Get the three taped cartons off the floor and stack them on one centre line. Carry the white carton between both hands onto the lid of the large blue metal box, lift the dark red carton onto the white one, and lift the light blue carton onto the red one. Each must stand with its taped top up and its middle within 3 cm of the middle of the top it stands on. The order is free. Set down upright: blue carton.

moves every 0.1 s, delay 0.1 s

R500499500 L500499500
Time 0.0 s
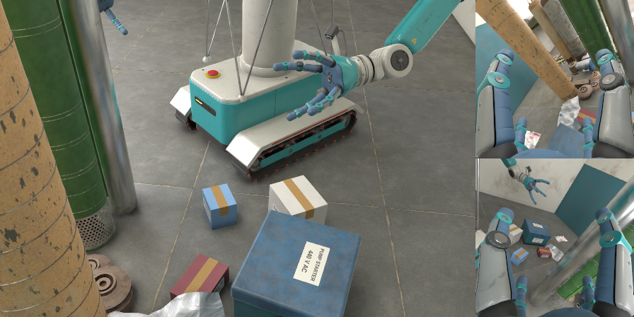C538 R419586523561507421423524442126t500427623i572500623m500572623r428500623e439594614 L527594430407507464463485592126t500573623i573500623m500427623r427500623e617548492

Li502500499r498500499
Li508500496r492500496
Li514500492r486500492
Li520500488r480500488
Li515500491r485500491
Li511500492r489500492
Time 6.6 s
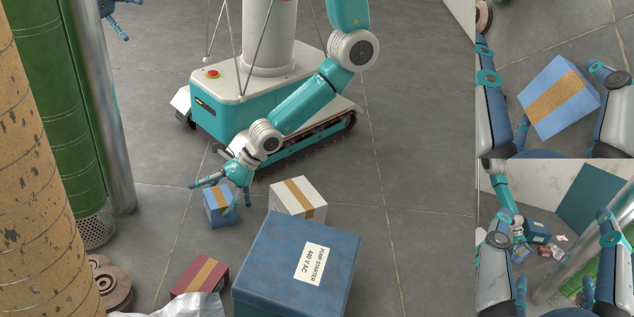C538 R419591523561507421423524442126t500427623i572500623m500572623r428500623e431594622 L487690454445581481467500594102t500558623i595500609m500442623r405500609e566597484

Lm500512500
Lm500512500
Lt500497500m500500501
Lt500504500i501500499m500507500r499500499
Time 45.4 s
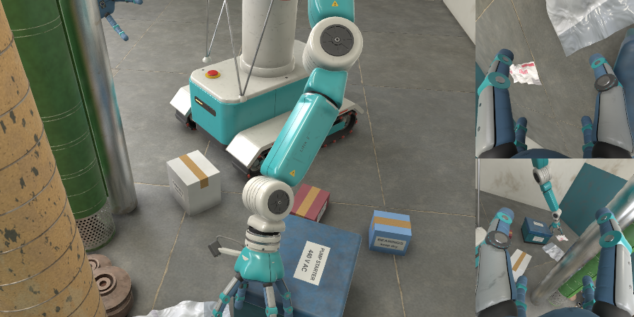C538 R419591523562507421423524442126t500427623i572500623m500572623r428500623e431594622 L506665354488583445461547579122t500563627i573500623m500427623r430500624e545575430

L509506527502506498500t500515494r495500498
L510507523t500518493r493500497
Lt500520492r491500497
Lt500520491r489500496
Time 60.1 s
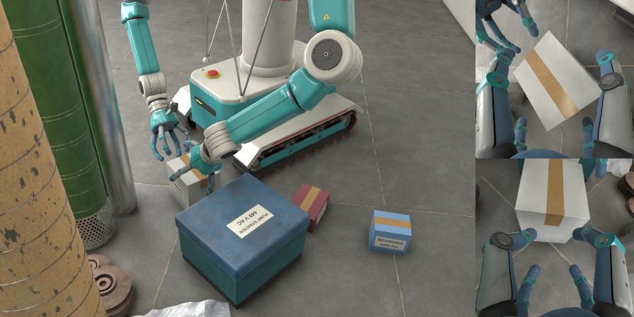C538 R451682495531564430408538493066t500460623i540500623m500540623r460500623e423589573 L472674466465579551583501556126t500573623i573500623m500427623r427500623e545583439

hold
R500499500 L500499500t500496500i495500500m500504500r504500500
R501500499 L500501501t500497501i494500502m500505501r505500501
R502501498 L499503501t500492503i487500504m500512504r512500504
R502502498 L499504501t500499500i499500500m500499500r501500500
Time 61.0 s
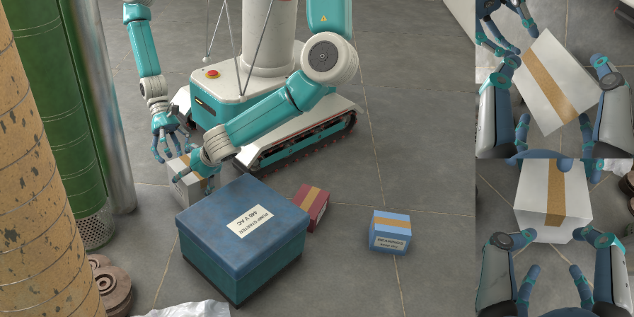C538 R452683494531564430408538493066t500460623i540500623m500540623r460500623e426589571 L472676467465579551583501556116t500566625i563500625m500436626r437500625e543585441

R501502498 L499504501t500502500i504500499m500497499r496500499
R502502498 L499504501t500504499m500495498r494500498
R502502498 L499504501
R502502498 L500504501
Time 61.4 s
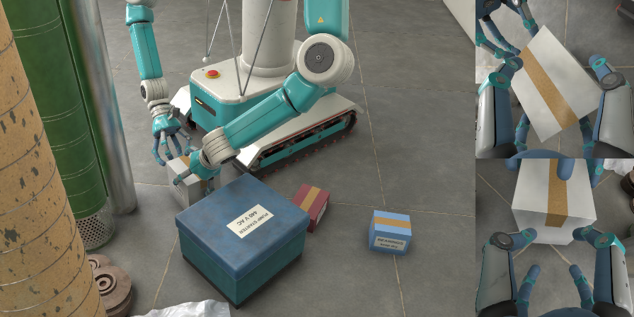C538 R453685493531564430408538493066t500460623i540500623m500540623r460500623e430589567 L471679467465579551582500557119t500567624i565500624m500434624r434500624e542586443

R502502498 L499504501
R501501498 L499504501
R501500497499499499500 L499503501
hold
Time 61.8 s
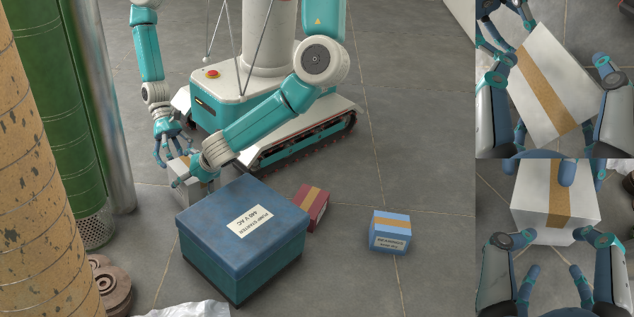C538 R454686492532564430408538493066t500460623i540500623m500540623r460500623e433589566 L471681468465579551582500557123t500568623i568500623m500432623r432500623e541587444

R500498499500500500500 L500499501
hold
hold
L500499500t500494500i495500500m500505500r506500500
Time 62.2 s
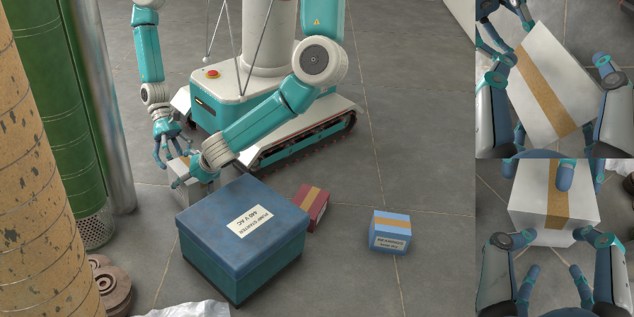C538 R453686491532564430408539493066t500460623i540500623m500540623r460500623e435589564 L471682468465579551582500557123t500568623i568500623m500432623r432500623e540588444

Lt500488500i489500500m500512500r512500500
Lt500489500i489500500r512500500
Lt500492500i489500500m500511500r511500500
Lt500495500i489500500m500511500r499500500
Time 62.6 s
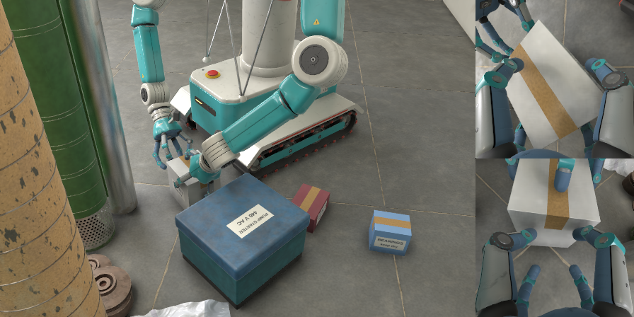C538 R453686491532564430408538493066t500460623i540500623m500540623r460500623e435589564 L471682468465579550582500557102t500557624i558500623m500442623r441500623e540588445

Lt500496500i490500500m500510500
Lt500507500i496500500m500499500
Lt500504500m500501500r502500500
Lt500494500i490500499m500513500r514500501
Lt500483500i479500497m500524498r525500500
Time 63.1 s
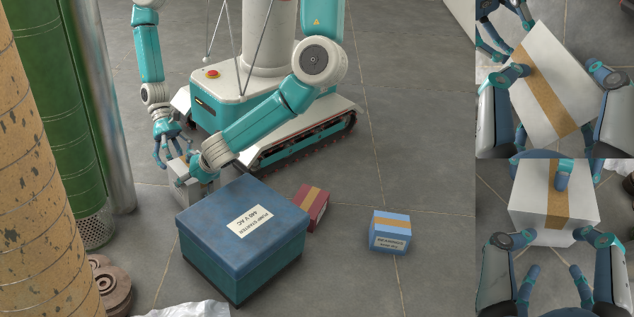C538 R453686491532564430408538493066t500460623i540500623m500540623r460500623e435589564 L471682468465579551582500557102t500560624i549500623m500445623r440500623e540588444

Lt500480499i473500495m500530496r531500498
hold
Li476500496
hold
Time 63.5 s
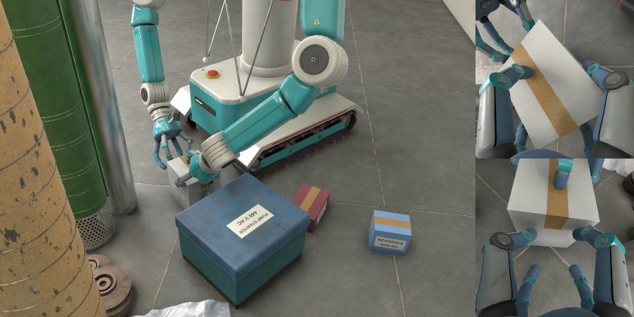C538 R453686491532564430408538493066t500460623i540500623m500540623r460500623e435589564 L471682468465579551582500557093t500555623i546500623m500448623r443500623e540588444

hold
L499499501500499500500
hold
R501499500
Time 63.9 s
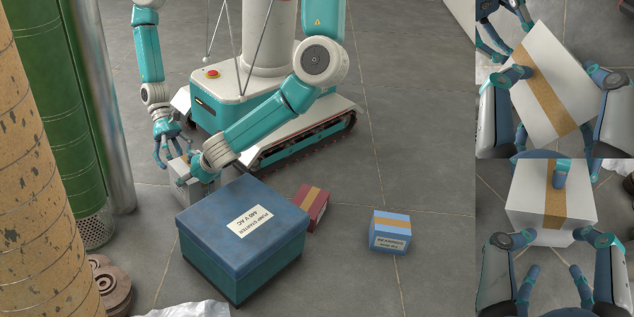C538 R453686491532564430408538493066t500460623i540500623m500540623r460500623e435589564 L471682468465579551582500557093t500555623i546500623m500448623r443500623e541588445

R501499499 L497499501
R502498498
L496499502
R502497498 L497500502
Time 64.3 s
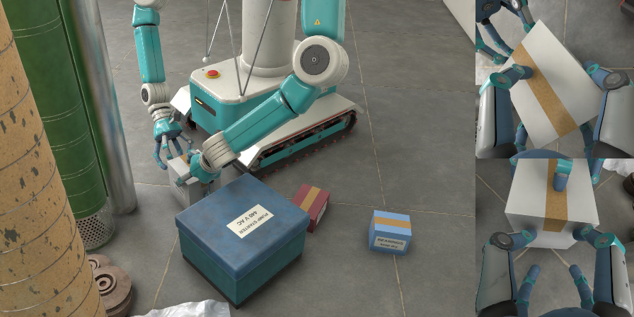C538 R454687491532564430408538492066t500461623i540500623m500540623r460500623e436589564 L471682468465579551582500557093t500555623i546500623m500448623r443500623e541588445

L496500503
R502496498t500499500 L496498503
R502490498 L496491503
R503481498 L497482503
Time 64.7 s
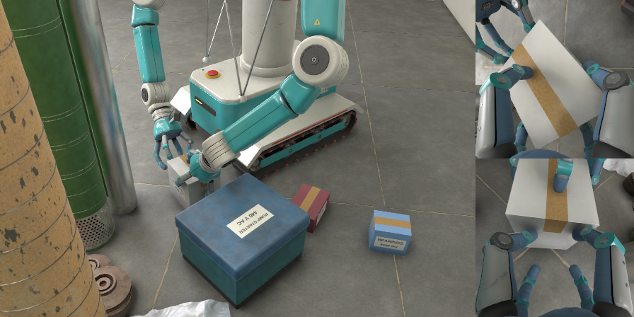C538 R454686491532564430408538493064t500462623i538500623m500540623r460500623e435589564 L471682468465579551582500557093t500555623i545500623m500448623r443500623e540588445

R503471497t500497500 L497472503
R504464497i503500500 L497465503
R503456497t500496500 L497457503
R503450497i504500501 L497452503
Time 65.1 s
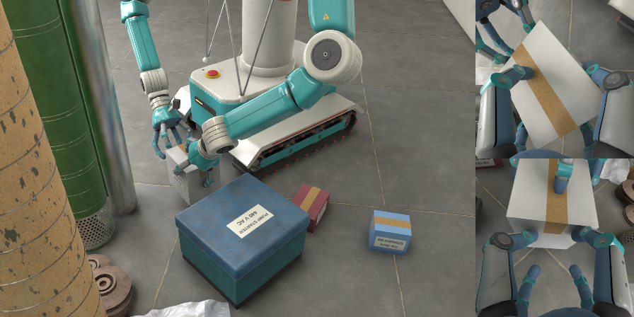C538 R454675491532565430408538493064t500463623i537500623m500540623r460500623e422589575 L471670469465579550582499557093t500555623i544500623m500448623r443500623e545583438

R502448496t500495501 L496450503
R503449495t500494501i505500501 L498450501
R507450491i506500501 L502452497
R512456486 L509457491
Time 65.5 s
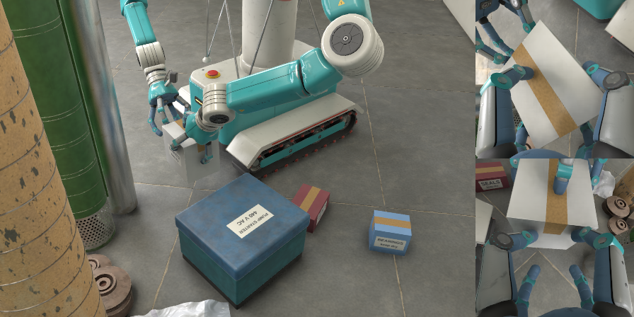C538 R455654490532565431408538493064t500463622i537500623m500540623r460500623e418590589 L471650468466579550582500557093t500555623i544500623m500448623r443500623e551573429

R520468478t500493501i507500501 L518469482
R527481472t500493501i507500501 L525481474i478499496m499528496r530499498
R530490468i507500501 L529491469i478499496m499528496r529499498
R530496468 L530496468i478499496m499528496r529499498
